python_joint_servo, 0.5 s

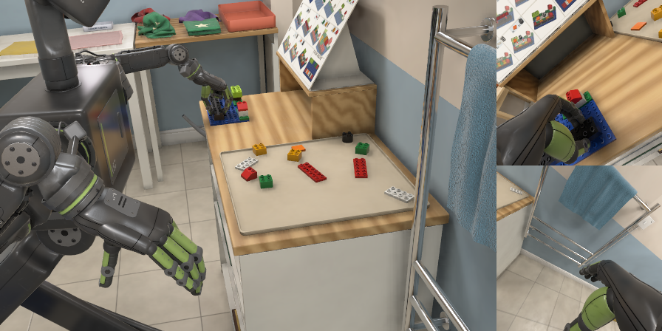R joints 117 115 -69 129 -79 97 -164, 239 -440 243, 0 0 -100, 100 0 0, 96, tips 15 -12 123, 21 106 124, 4 106 125, -13 107 122, -28 104 102. L joints 106 123 -105 95 95 -53 -22, 255 643 34, 2 0 -100, -99 -15 -2, 25, tips 15 -28 124, 23 -68 125, 6 -68 125, -10 -43 55, -22 -41 51. Torso joints 305. Base. Camera 390 -976 679, -3 88 -47, 100 0 -6
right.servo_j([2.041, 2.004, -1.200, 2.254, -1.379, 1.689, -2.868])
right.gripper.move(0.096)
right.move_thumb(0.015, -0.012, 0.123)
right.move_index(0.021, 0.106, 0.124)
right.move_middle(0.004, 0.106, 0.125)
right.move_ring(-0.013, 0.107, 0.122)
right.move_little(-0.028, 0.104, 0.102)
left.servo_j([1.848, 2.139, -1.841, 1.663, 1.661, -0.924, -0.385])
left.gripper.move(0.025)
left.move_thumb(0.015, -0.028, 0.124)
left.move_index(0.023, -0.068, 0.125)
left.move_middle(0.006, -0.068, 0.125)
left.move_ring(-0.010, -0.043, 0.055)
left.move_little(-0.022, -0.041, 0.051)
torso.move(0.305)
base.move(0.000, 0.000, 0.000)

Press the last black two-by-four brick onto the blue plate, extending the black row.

right.servo_j([2.040, 2.003, -1.199, 2.255, -1.379, 1.689, -2.866])
left.servo_j([1.850, 2.138, -1.851, 1.654, 1.666, -0.917, -0.395])
left.gripper.move(0.010)
left.move_thumb(0.020, -0.069, 0.105)
left.move_index(0.021, -0.045, 0.117)
left.move_middle(0.005, -0.049, 0.116)
left.move_ring(-0.010, -0.044, 0.055)
left.move_little(-0.021, -0.041, 0.052)
